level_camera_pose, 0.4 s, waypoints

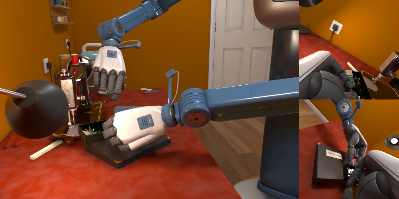R -140 281 945, -15 99 -6, 20 -2 -98, 0, tips 25 52 155, 26 77 157, 10 64 92, -14 60 82, -31 59 74. L -122 321 792, -54 44 72, 80 -1 61, 0, tips 21 -51 177, 23 -83 178, 9 -62 105, -14 -57 94, -30 -55 85. Camera 402, -1 28 96, 100 2 0
R465570486485599494520498402000t500500500i500500500m500500500r500500500l500500500 L469580448446544572580499561000t500500500i500500500m500500500r500500500l500500500

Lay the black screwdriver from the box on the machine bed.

R463573497478597491493489401000t501504498i500497499m500499500 L470581448446545572580499561001t498500500i500499500m500500499r500500499l500499500
